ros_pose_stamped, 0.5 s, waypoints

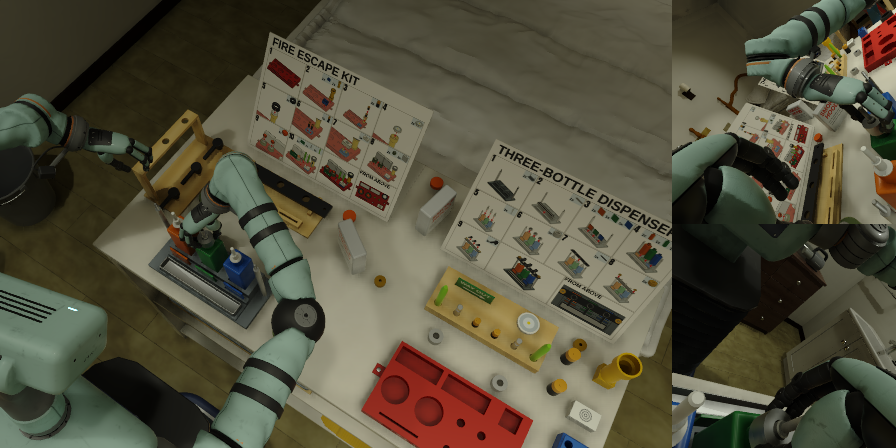R 468 86 162, 1 2 -100, -81 58 1, 24, tips 13 19 104, 20 55 105, 5 56 105. L 491 252 265, 14 -16 -98, -63 75 -21, 27, tips 12 -20 104, 20 -58 105, 5 -59 105. Base. Camera 203 -406 1192, 38 25 -89, 54 -84 0
right_pose: {position: {x: 0.4680, y: 0.0864, z: 0.1618}, orientation: {x: -0.458, y: 0.889, z: 0.007, w: 0.007}}
right_gripper: {position: 0.0241}
right_thumb: {thumb_x: 0.0130, thumb_y: 0.0192, thumb_z: 0.1045}
right_index: {index_x: 0.0205, index_y: 0.0553, index_z: 0.1053}
right_middle: {middle_x: 0.0051, middle_y: 0.0564, middle_z: 0.1050}
left_pose: {position: {x: 0.4910, y: 0.2524, z: 0.2648}, orientation: {x: -0.339, y: 0.934, z: -0.100, w: 0.039}}
left_gripper: {position: 0.0266}
left_thumb: {thumb_x: 0.0124, thumb_y: -0.0195, thumb_z: 0.1040}
left_index: {index_x: 0.0200, index_y: -0.0584, index_z: 0.1050}
left_middle: {middle_x: 0.0051, middle_y: -0.0591, middle_z: 0.1054}
base: {forward: 0.0000, left: 0.0000, turn_left: 0.000}

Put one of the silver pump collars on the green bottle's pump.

right_pose: {position: {x: 0.4705, y: 0.0859, z: 0.1611}, orientation: {x: -0.067, y: 0.998, z: 0.000, w: 0.001}}
right_gripper: {position: 0.0100}
right_thumb: {thumb_x: 0.0149, thumb_y: 0.0394, thumb_z: 0.0985}
right_index: {index_x: 0.0190, index_y: 0.0464, index_z: 0.1026}
right_middle: {middle_x: 0.0047, middle_y: 0.0475, middle_z: 0.1018}
left_pose: {position: {x: 0.4914, y: 0.2522, z: 0.2646}, orientation: {x: -0.339, y: 0.935, z: -0.100, w: 0.039}}
left_gripper: {position: 0.0268}
left_thumb: {thumb_x: 0.0125, thumb_y: -0.0193, thumb_z: 0.1041}
left_index: {index_x: 0.0199, index_y: -0.0584, index_z: 0.1050}
left_middle: {middle_x: 0.0050, middle_y: -0.0591, middle_z: 0.1047}
base: {forward: 0.0000, left: 0.0004, turn_left: 0.000}
